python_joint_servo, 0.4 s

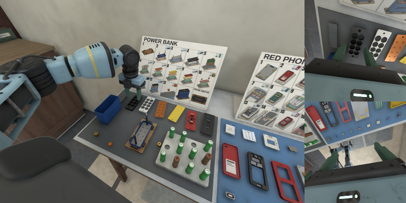R joints 138 70 -79 127 -68 108 -118, 371 -312 228, 0 0 -100, 0 -100 0, 110. L joints 116 50 -87 82 87 -90 36, 584 350 48, -1 1 -100, 7 -100 -1, 53. Torso joints 355. Base. Head 28 43. Camera 205 39 459, 64 34 -68, 47 -88 0
right.servo_j([2.412, 1.214, -1.379, 2.215, -1.184, 1.878, -2.067])
right.gripper.move(0.110)
left.servo_j([2.024, 0.867, -1.525, 1.432, 1.514, -1.562, 0.634])
left.gripper.move(0.053)
torso.move(0.355)
base.move(0.000, 0.000, 0.000)
head.move(0.490, 0.752)

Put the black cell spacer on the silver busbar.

left.servo_j([2.020, 0.867, -1.526, 1.435, 1.508, -1.555, 0.637])
